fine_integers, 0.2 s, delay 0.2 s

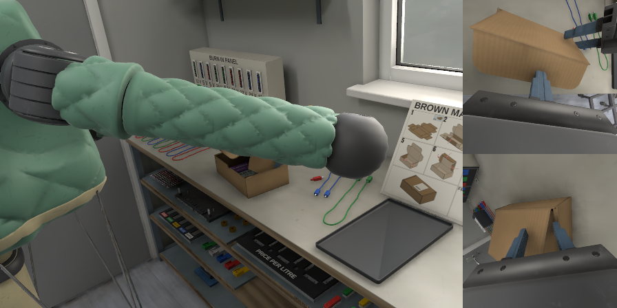R 727 -84 106, 14 59 -80, -17 -78 -60, 51. L 611 37 166, 54 -24 -81, -22 -97 14, 0. Base. Camera -111 -1029 699, 53 75 -41, 77 -62 -13
72669,-8400,10566,-24822,2704,-1027,5128,61089,3695,16587,28044,-2475,8628,0,0,0,0

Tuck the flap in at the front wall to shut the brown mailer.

72514,-8236,9827,-25077,2760,-906,5244,62849,3514,13897,28053,-2474,8592,24,0,0,0
